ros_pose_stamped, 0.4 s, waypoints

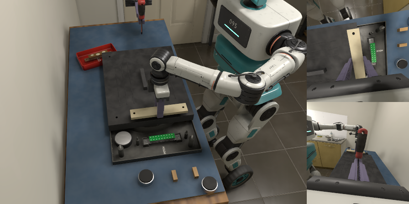R 427 -299 261, 30 92 -24, 95 -31 -1, 5. L 539 117 119, 0 0 -100, 27 96 0, 42. Base. Camera 901 808 1020, -30 -61 -74, -90 43 1
right_pose: {position: {x: 0.4271, y: -0.2995, z: 0.2606}, orientation: {x: -0.637, y: -0.462, z: -0.497, w: 0.365}}
right_gripper: {position: 0.0051}
left_pose: {position: {x: 0.5395, y: 0.1174, z: 0.1193}, orientation: {x: -0.138, y: -0.990, z: 0.000, w: 0.000}}
left_gripper: {position: 0.0415}
base: {forward: 0.0000, left: 0.0000, turn_left: 0.000}

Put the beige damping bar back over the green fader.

right_pose: {position: {x: 0.4479, y: -0.3495, z: 0.2291}, orientation: {x: -0.755, y: -0.472, z: -0.384, w: 0.243}}
right_gripper: {position: 0.0004}
left_pose: {position: {x: 0.5595, y: 0.1908, z: 0.1079}, orientation: {x: -0.135, y: -0.991, z: 0.001, w: 0.000}}
left_gripper: {position: 0.0298}
